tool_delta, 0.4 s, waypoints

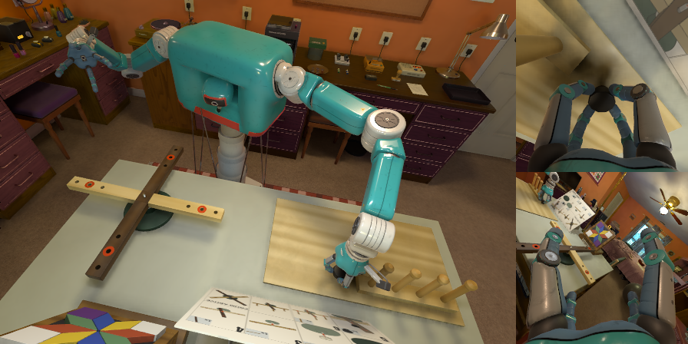R -518 395 785, 43 7 -90, -90 8 -43, 126, tips 0 -73 123, 72 0 123, 0 72 123, -72 0 123. L 280 666 279, 0 100 2, -18 2 -98, 32, tips 0 22 123, 23 0 123, 0 -23 122, -23 0 123. Base. Camera 1510, 6 72 69, 100 -8 0

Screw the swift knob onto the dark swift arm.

R500500500 L438491466500501486485t500490496i485500493m500515494r516500493
